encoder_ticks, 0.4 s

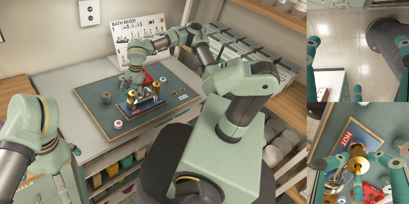R joints 110 55 -112 117 -112 96 -127, 434 -283 126, 0 0 -100, 92 -40 0, 38, tips 0 -26 148, 24 14 147, -24 14 147. L joints 115 54 -88 121 -110 126 -64, 379 247 271, 0 0 -100, 0 -100 0, 142, tips 0 82 147, 71 -41 147, -71 -41 147. Torso joints 376. Base. Camera 115 401 818, 21 -69 -69, -90 -42 14
3299,2677,772,3375,777,3140,603,38,0,-26,148,24,14,147,-24,14,147,3361,2658,1046,3428,801,3478,1320,142,0,82,147,71,-41,147,-71,-41,147,376,0,0,2048

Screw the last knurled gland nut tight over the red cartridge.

3272,2682,809,3373,758,3168,1069,22,0,-11,140,4,2,136,-5,2,136,3361,2658,1046,3428,801,3478,1320,142,0,82,147,71,-41,147,-71,-41,147,375,0,0,2048
